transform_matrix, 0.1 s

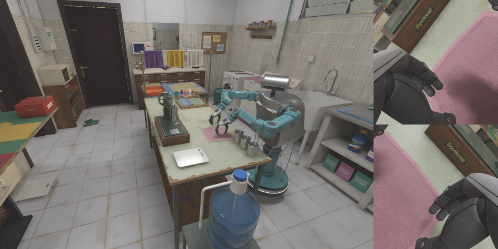R 596 -89 859, 0 0 -100, 98 20 0, 40, tips 15 19 124, 21 75 125, 4 74 125. L 597 87 858, 0 0 -100, -99 15 0, 40, tips 15 -19 124, 21 -74 126, 4 -74 125. Base. Camera 1111 1262 1576, -16 -87 -46, -98 18 1
right matrix: -0.196 0.981 -0.004 0.596 0.981 0.196 -0.003 -0.089 -0.003 -0.004 -1.000 0.859; gripper: 0.040; thumb: 0.015 0.019 0.124; index: 0.021 0.075 0.125; middle: 0.004 0.074 0.125
left matrix: -0.152 -0.988 -0.002 0.597 -0.988 0.152 0.004 0.087 -0.004 0.002 -1.000 0.858; gripper: 0.040; thumb: 0.015 -0.019 0.124; index: 0.021 -0.074 0.126; middle: 0.004 -0.074 0.125
base: 0.000 0.000 0.000

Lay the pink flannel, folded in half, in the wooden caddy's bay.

right matrix: -0.204 0.979 -0.004 0.600 0.979 0.204 -0.004 -0.083 -0.003 -0.004 -1.000 0.832; index: 0.021 0.075 0.126; middle: 0.004 0.075 0.125
left matrix: -0.143 -0.990 -0.002 0.601 -0.990 0.143 0.004 0.093 -0.004 0.002 -1.000 0.832
